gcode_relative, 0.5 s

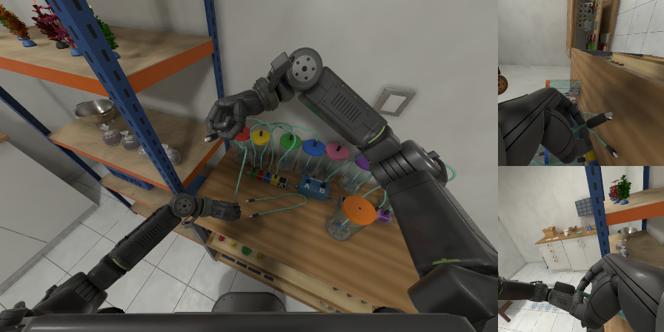R 390 64 460, -71 41 -57, 50 87 0, 0, tips 15 30 91, 16 44 92, 5 38 52, -9 37 47, -18 35 42. L 418 52 89, 55 -41 -73, 50 86 -11, 0, tips 14 -29 92, 16 -44 93, 5 -36 62, -8 -34 55, -18 -33 50. Base. Head 0 49. Camera 132 0 672, 66 0 -75, 0 -100 0

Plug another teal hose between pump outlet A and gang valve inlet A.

T1 G91 G1 X0.0 Y0.0 Z0.0 A0.0 B0.0 C0.0 S0.3
T2 G91 G1 X0.0 Y0.0 Z0.0 A0.0 B0.0 C0.0 S0.1
T2 M100 (thumb) 4.0 -19.9 -16.1
T2 M100 (index) 4.9 16.8 -18.0
T2 M100 (middle) 0.4 0.2 -4.6
T2 M100 (ring) 0.0 0.0 -3.5
T2 M100 (little) 0.9 -1.0 -3.2
